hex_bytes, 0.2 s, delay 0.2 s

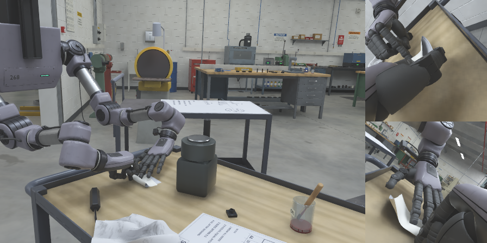R -155 416 918, 37 87 31, 67 -48 56, 0, tips 21 44 80, 20 45 124, 5 43 75, -11 40 66, -27 38 60. L -80 451 1026, 6 98 -17, 50 11 86, 52, tips 81 -83 68, 30 -144 95, 5 -155 100, -20 -145 97, -44 -122 85. Base. Camera 1267, 1 23 97, 100 -3 0

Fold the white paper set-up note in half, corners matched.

800800800800800800FFF8008008008008008008008008008008008008008008007D483E78C7FF7FF812798800800800800800800800800800800800800800800800800800800
